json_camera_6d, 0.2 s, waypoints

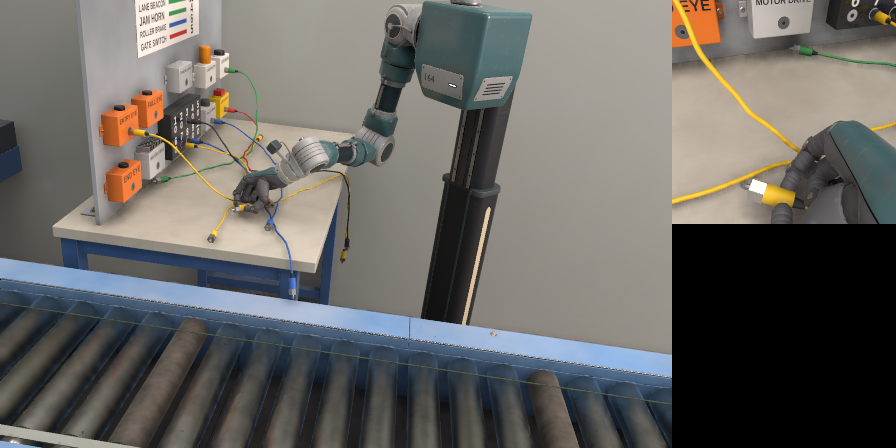R -231 -30 1463, -45 89 -1, -71 -35 61, 2, tips 17 34 106, 19 57 108, 6 45 63, -10 42 57, -22 42 51. Base. Camera 1486, 9 -90 -43
{"arm": {"position": [-0.231, -0.030, 1.463], "rotation": [-0.537, -0.280, -0.796, -0.713, -0.354, 0.606], "gripper": 0.002, "thumb": [0.017, 0.034, 0.106], "index": [0.019, 0.057, 0.108], "middle": [0.006, 0.045, 0.063], "ring": [-0.010, 0.042, 0.057], "little": [-0.022, 0.042, 0.051]}, "base": [0.000, 0.000, 0.000]}

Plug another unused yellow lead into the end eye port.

{"arm": {"position": [-0.236, -0.057, 1.447], "rotation": [-0.607, -0.333, -0.722, -0.647, -0.320, 0.692], "gripper": 0.000, "thumb": [0.022, 0.064, 0.083], "index": [0.026, 0.029, 0.084], "middle": [0.006, 0.044, 0.064], "ring": [-0.011, 0.043, 0.057], "little": [-0.021, 0.041, 0.051]}, "base": [0.000, 0.000, 0.000]}
